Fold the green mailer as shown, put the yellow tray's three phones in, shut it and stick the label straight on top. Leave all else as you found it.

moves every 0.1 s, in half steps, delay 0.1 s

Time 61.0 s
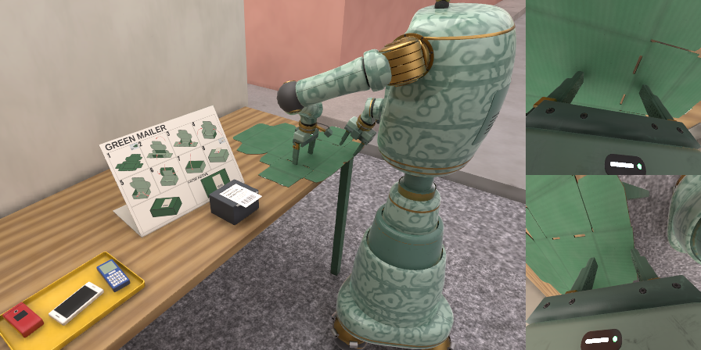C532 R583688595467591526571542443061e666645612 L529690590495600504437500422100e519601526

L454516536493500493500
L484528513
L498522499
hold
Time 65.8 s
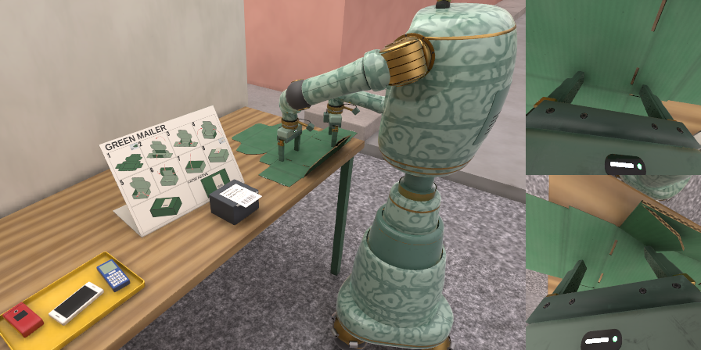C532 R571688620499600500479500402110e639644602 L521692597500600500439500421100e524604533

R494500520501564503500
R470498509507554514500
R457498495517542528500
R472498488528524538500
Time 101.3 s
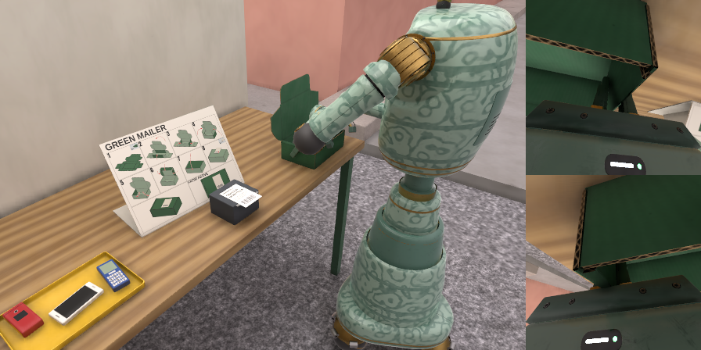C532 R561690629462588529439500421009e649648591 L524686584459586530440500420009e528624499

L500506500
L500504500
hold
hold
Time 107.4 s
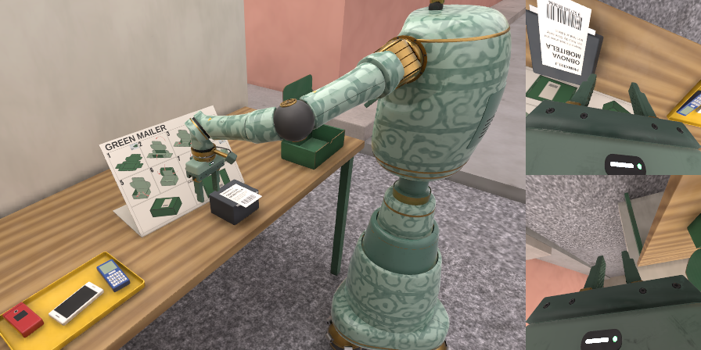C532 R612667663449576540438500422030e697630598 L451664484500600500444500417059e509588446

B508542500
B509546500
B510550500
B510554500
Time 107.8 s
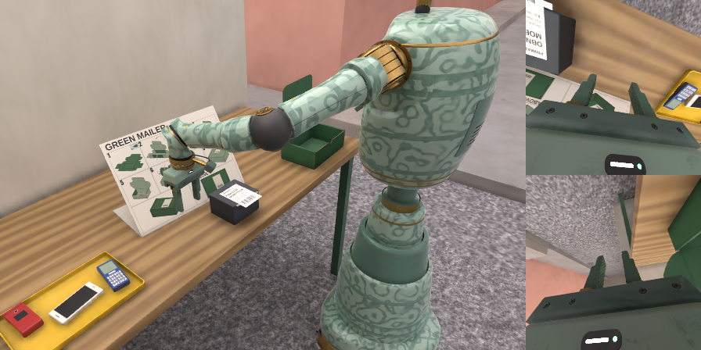C532 R598667651449576540438500422030e682630585 L437664471500600500444500417059e494588433

B511556500
B511558499
B512560499
B512562500
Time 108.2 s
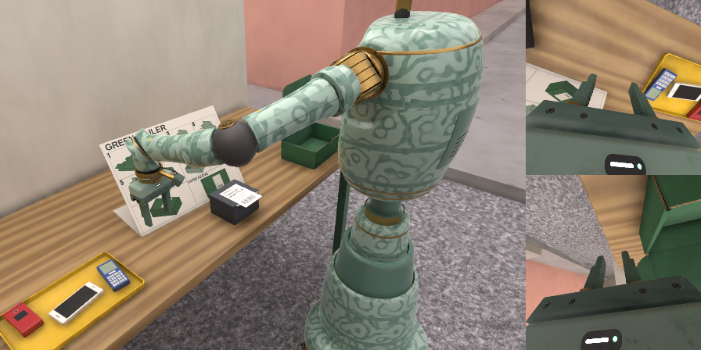C532 R579667634450576540437500422030e663630569 L418664456500600500444500417059e474588417

B512562500
B512562500
B512562500
B512561500
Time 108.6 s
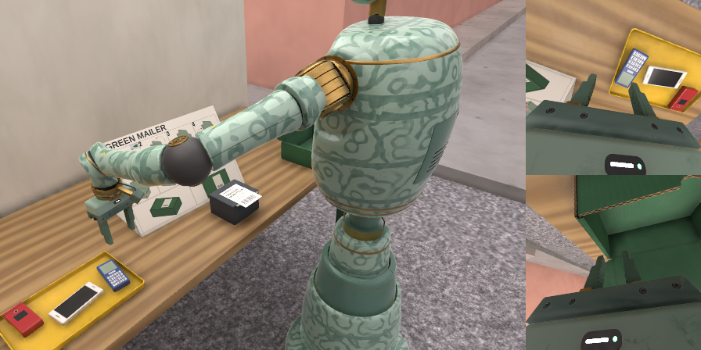C532 R558667617450576540437500422030e642630551 L397664438500600500444500417059e454588399

B511559500
B511556500
B510554500
B510551500
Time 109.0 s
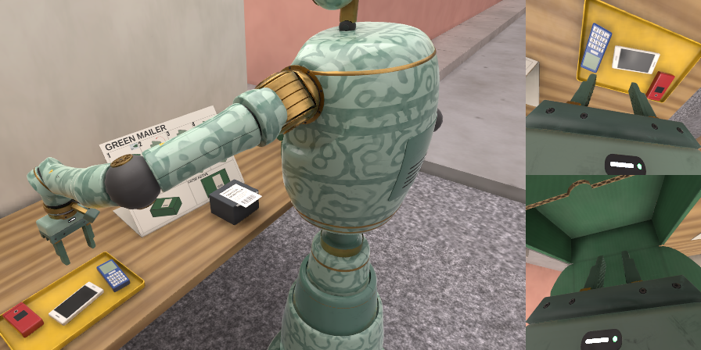C532 R539667600450576541437500422030e623630535 L377664422500600500444500417059e435588383

B509548500
B509543500
B508539500
R502500501 B506534500
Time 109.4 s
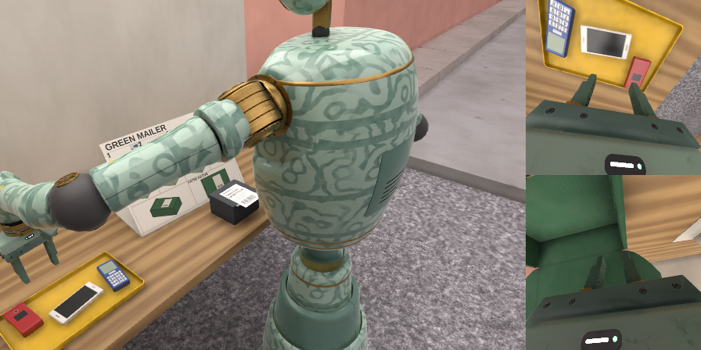C532 R522667586450576541437500422030e608630523 L360664407500600500444500417059e420588371

B505529500
B505524500
B504518500
B502512500
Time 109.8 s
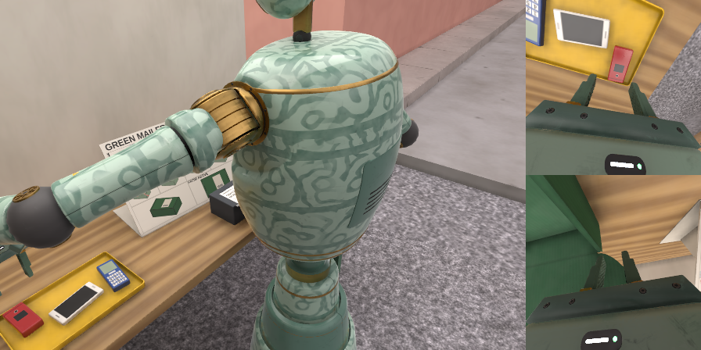C532 R514667579450576541437500422030e600630516 L353664401500600500444500417059e411588364

B501507500
hold
hold
hold
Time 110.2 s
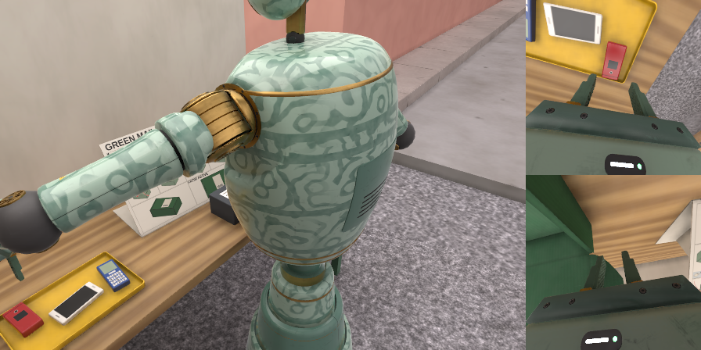C532 R512667578450576540437500422030e598630515 L351664399500600500444500417059e410588363

L503538499
L506576499
L508594498
L507588500
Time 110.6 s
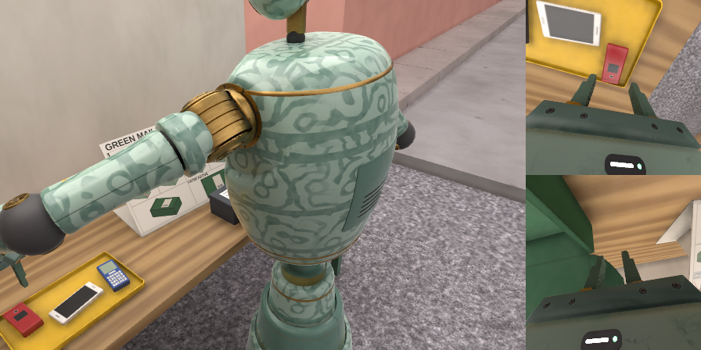C532 R512667578450576540437500422030e598630515 L352674399501600500444500417059e410594366

L506572499
L503552499
L500534500
L499520502
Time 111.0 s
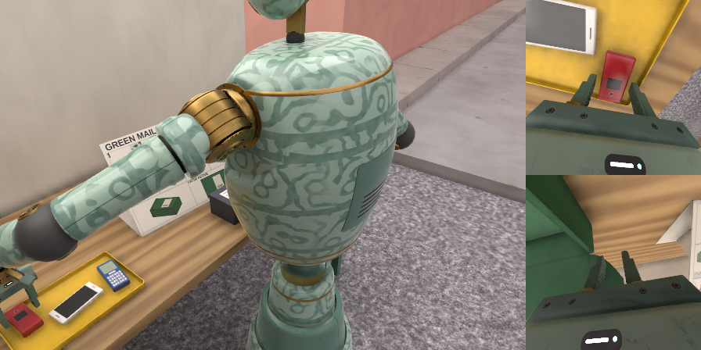C532 R512667578450576540437500422030e598630515 L353689399501600500444500417059e410601371

L500508500
hold
hold
L501498498500500500478
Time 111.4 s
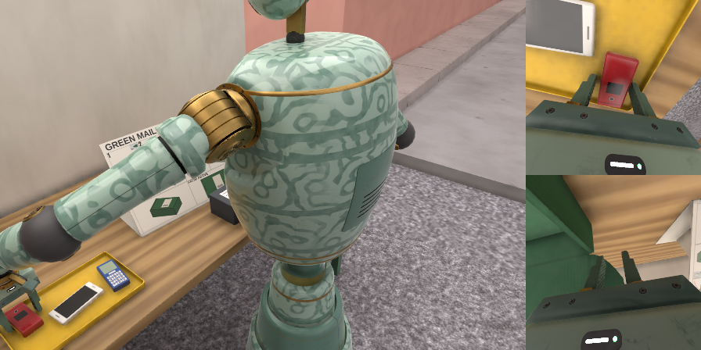C532 R512667578450576540437500422030e598630515 L353691399500600500444500417059e410601371

hold
L500500500
hold
hold
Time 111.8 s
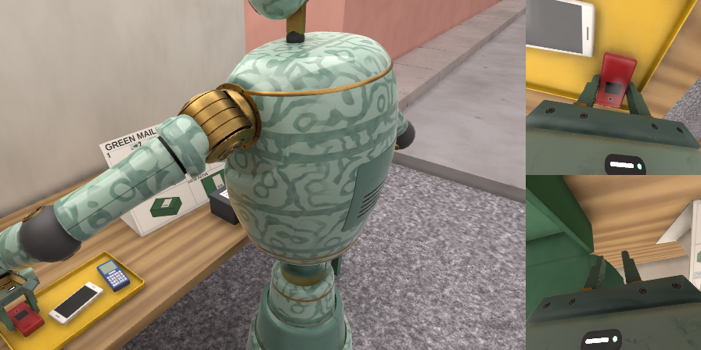C532 R512667578450576540437500422030e598630515 L353690399501600500444500417047e410601371

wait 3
L501500498
hold
hold
L501500498
hold
L501496498
L501480498
L502462501
L504456501500502500500
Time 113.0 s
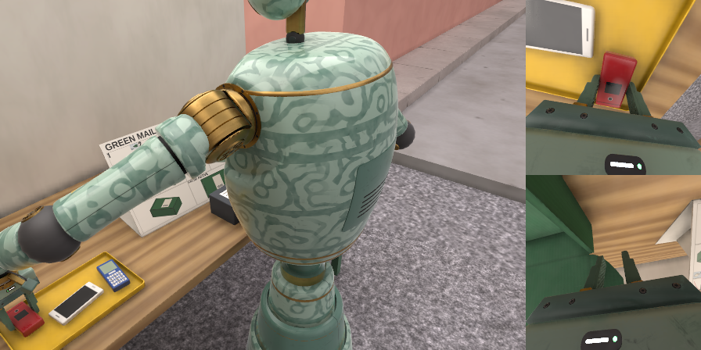C532 R512667578450576540437500422030e598630515 L353688398500600500444500417047e411599369

L509462504500508500500
L519472508500528500500
L525480512500546500500
L533490515500554500500
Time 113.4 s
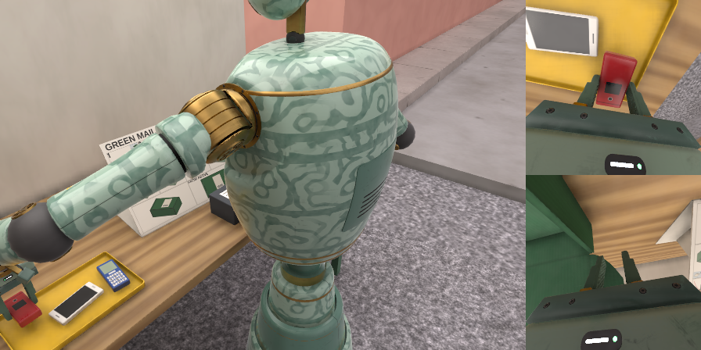C532 R512667578450576540437500422030e598630515 L356680400500600500429499430047e412595364

L536496515500556500500
L535498516501556498500
L533500515501556498500
L533500515500556500500
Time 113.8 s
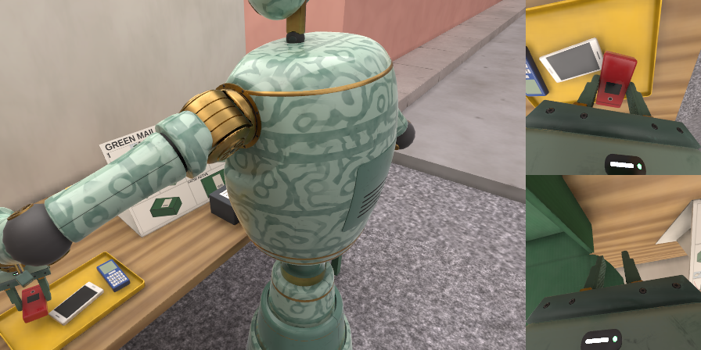C532 R512667578450576540437500422030e598630515 L363680403500600500409500460047e413593361

L535498516500556500500
L536498515498554499500
L535500516500554500500
L535500516500556500500
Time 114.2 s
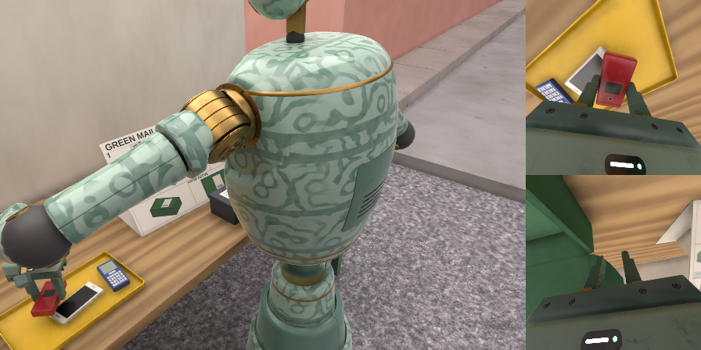C532 R512667578450576540437500422030e598630515 L370680406500600500400500500047e414592358

L535500516500556500500
L532504514500554500500
L530512513500552500500
L522522510500534500500
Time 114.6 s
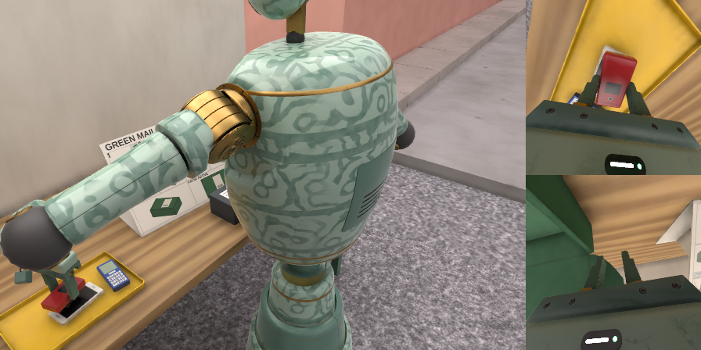C532 R512667578450576540437500422030e598630515 L377681410499600500408499540047e415592357

L514528507500516500500
L507528504
L502522501
L500514500
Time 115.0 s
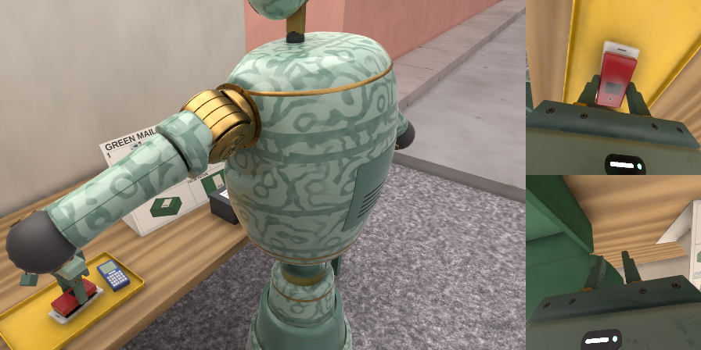C532 R512667578450576540437500422030e598630515 L380687411500600500414500551047e415595359

L500508500500500500526
L500508500
hold
hold
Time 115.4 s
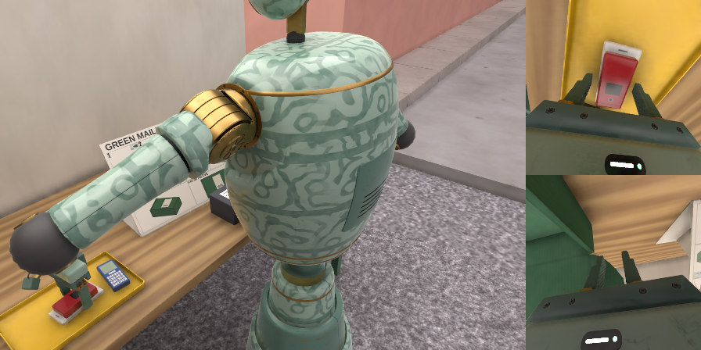C532 R512667578450576540437500422030e598630515 L379689411500600500414500551073e415596359

hold
hold
hold
L500476500
L503456502500496500500
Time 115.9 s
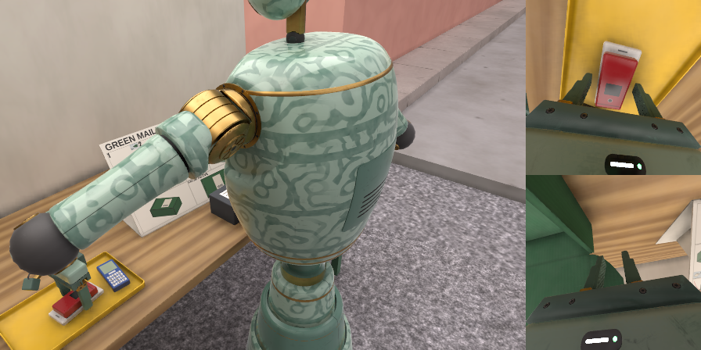C532 R512667578450576540437500422030e598630515 L379685411499600500414499550073e415595359

L511464512500476500500
L518484527500456500500e494494506
L519494532501448498500
L521496533501446498485
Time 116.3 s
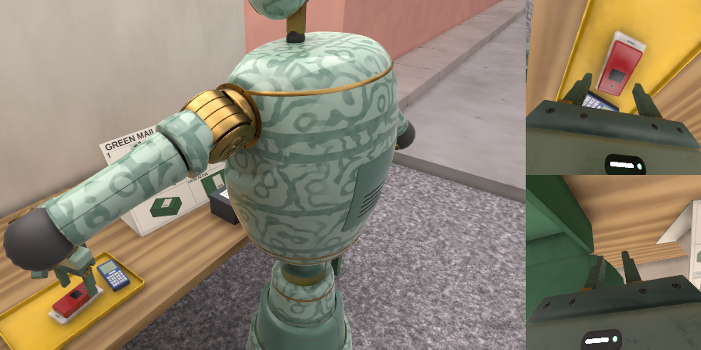C532 R512667578450576540437500422030e598630515 L382682415499600500404499526073e414593359

L524496533500444500500
L522496532500444500472
L522496532501446498500
L521496533501446498486
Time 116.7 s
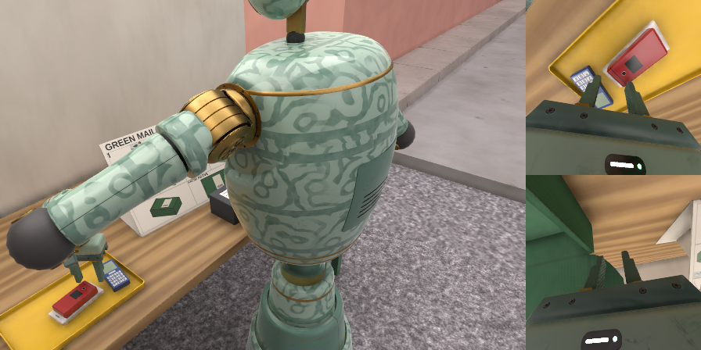C532 R512667578450576540437500422030e598630515 L388681423500600500402500481031e413596362

L521494533500444500500
L524494533500444500486
L522496532500446500500
L520496531501448498496
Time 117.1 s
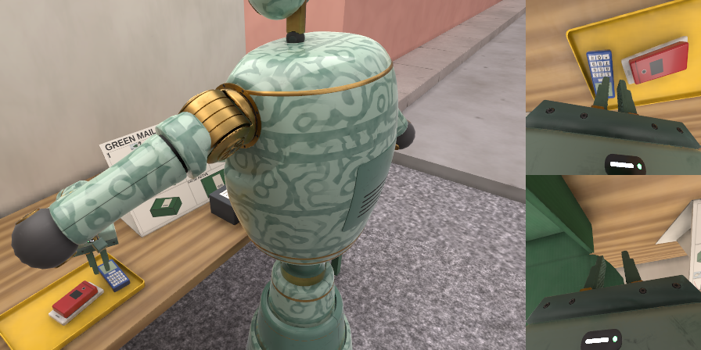C532 R512667578450576540437500422030e598630515 L392680429500600500415500448016e412598365

L516496523501460498500
L510498514500476500500
L506498506500490500500
hold
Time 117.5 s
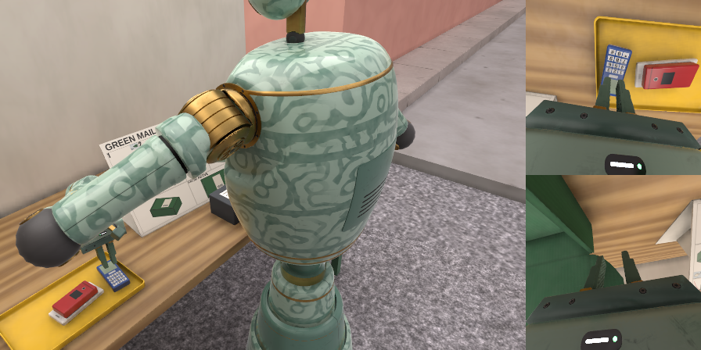C532 R512667578450576540437500422030e598630515 L394680433500600500427500431012e412600367

hold
L498500499
L502502497500500500539
L519514479
L532528464
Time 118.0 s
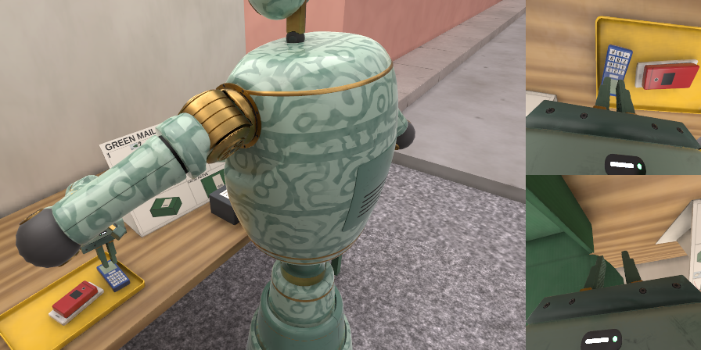C532 R512667578450576540437500422030e598630515 L395680432500600500427500431038e413599366

L525534471
L511532488
L501528498
L500524500
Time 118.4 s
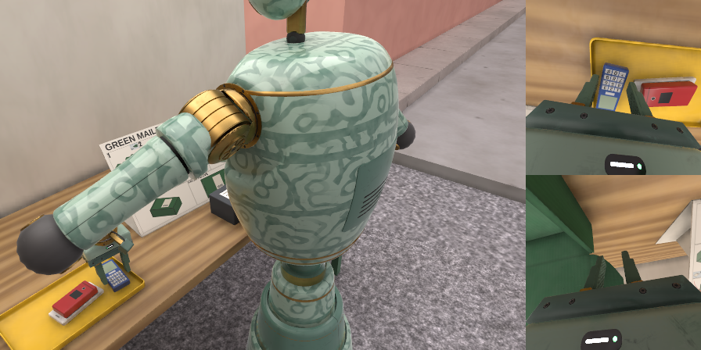C532 R512667578450576540437500422030e598630515 L399687427500600500427500431051e414601364

L500518500
L500512500
hold
hold
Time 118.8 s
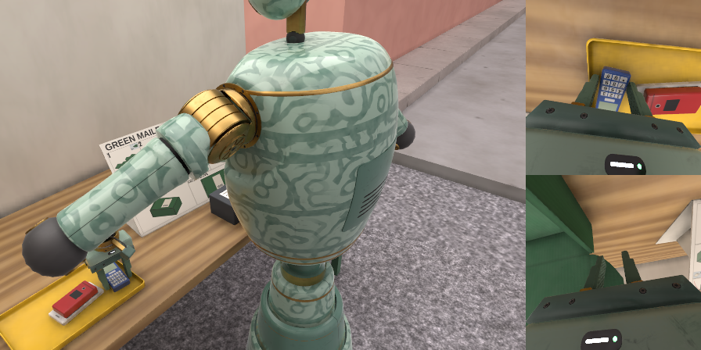C532 R512667578450576540437500422030e598630515 L399691427500600500427500431051e415603365

L500500500500502500483
hold
L500498500500500500500
hold
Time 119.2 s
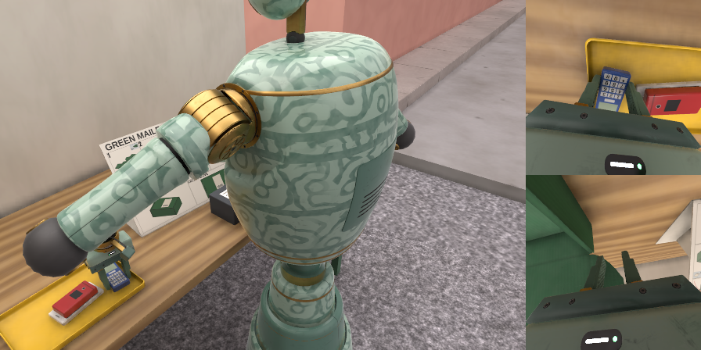C532 R512667578450576540437500422030e598630515 L399691427500600500427500432045e415603365

hold
hold
L500474500
L500450500
L499444497500504500500
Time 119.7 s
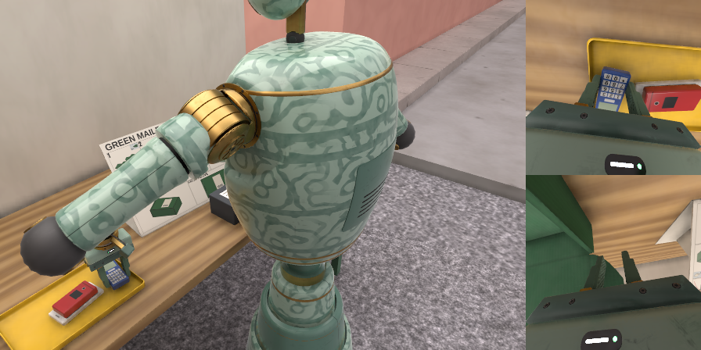C532 R512667578450576540437500422030e598630515 L398686428500600500427500432045e414600363

L497454493500512500500
L486464486500528500500
L477474477500544500500
L471486471500552500500
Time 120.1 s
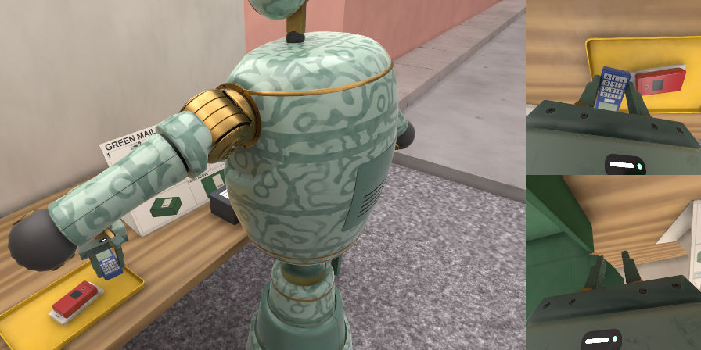C532 R512667578450576540437500422030e598630515 L396678425500600500415500448045e414594360

L468496469500554500500
L466500468499554502500
L469500467499554502500
L469498467499554502500
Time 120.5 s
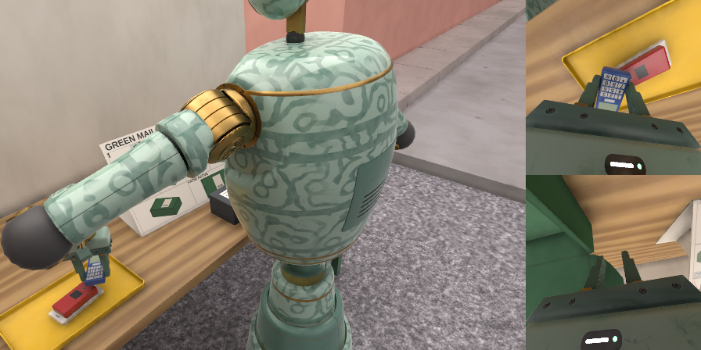C532 R512667578450576540437500422030e598630515 L389677418500600500401500485045e415591357

L466498468500554500500
L466498468500554500500
L466500468499554502500
L468500469499554502500
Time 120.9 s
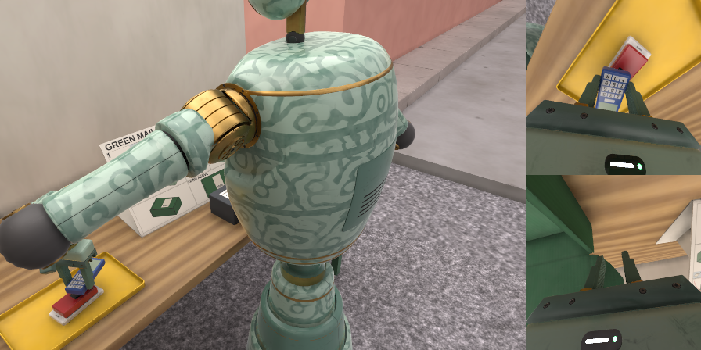C532 R512667578450576540437500422030e598630515 L382677411500600500403500525045e415589356

L469502467499550502500
L473512472500536500500
L478522478500520500500
L488524489
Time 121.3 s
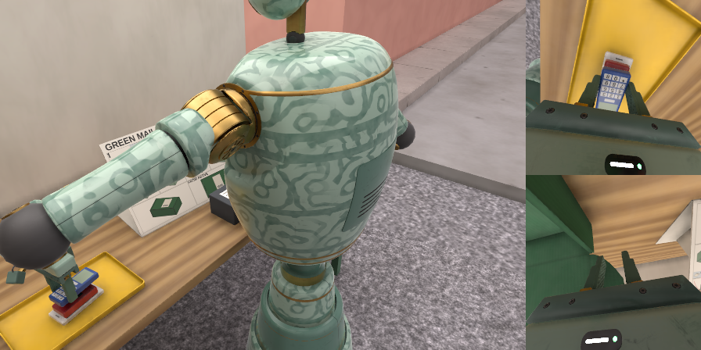C532 R512667578450576540437500422030e598630515 L376680405500600500413500550045e416590356

L495522497
L500514500
L501508498500500500536
hold
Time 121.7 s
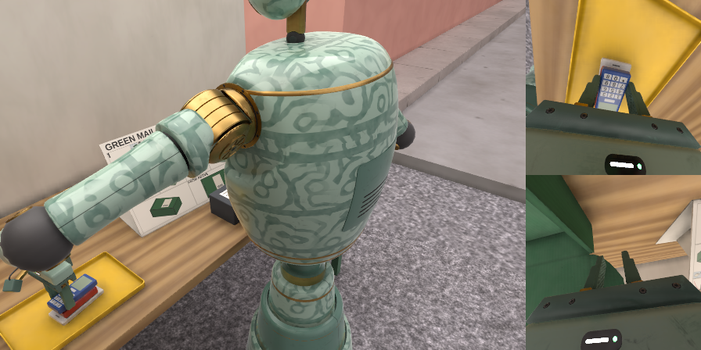C532 R512667578450576540437500422030e598630515 L375683405500600500414500550047e415591357

hold
hold
L502500501
hold
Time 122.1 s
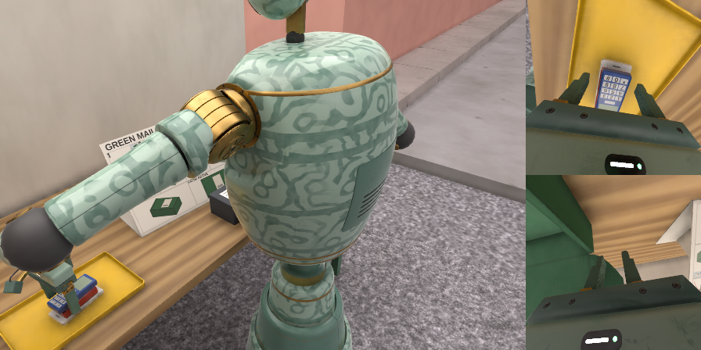C532 R512667578450576540437500422030e598630515 L375684405500600500414500550081e415592357

hold
hold
L509508518
L517520536502498501500
L517530536
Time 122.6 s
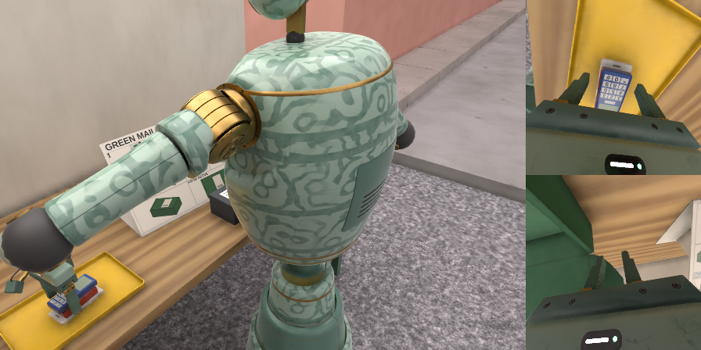C532 R512667578450576540437500422030e598630515 L377685407500600500414500550081e415594358

L513532523
L507526512
L502518504
hold
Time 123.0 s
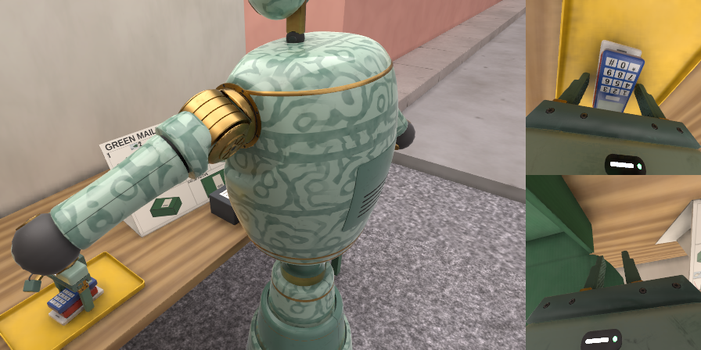C532 R512667578450576540437500422030e598630515 L379691412500600500413500549081e415598361

hold
L500502500500500500467
hold
hold
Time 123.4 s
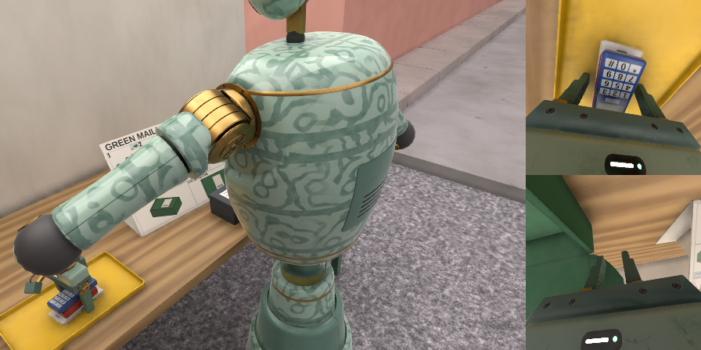C532 R512667578450576540437500422030e598630515 L379692412500600500413500550061e415598361

hold
hold
hold
L501478498
L501450498
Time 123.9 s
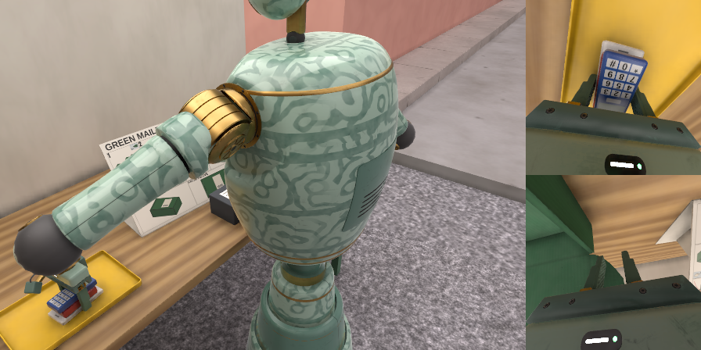C532 R512667578450576540437500422030e598630515 L379691411500600500413500550057e415598361

L500414500
L503392499
L501398498
L500422500
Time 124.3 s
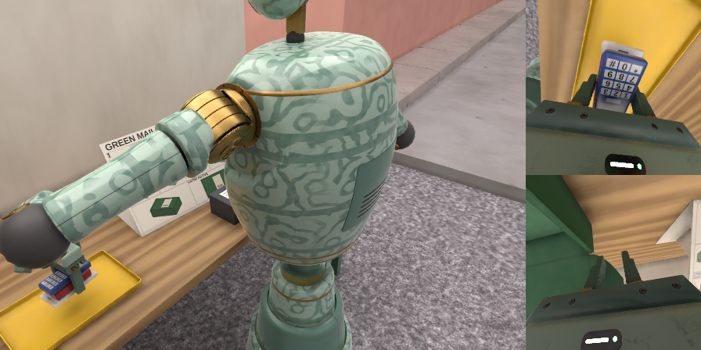C532 R512667578450576540437500422030e598630515 L379671411499600500413499550057e415587355

L500456500
hold
L500496500
hold
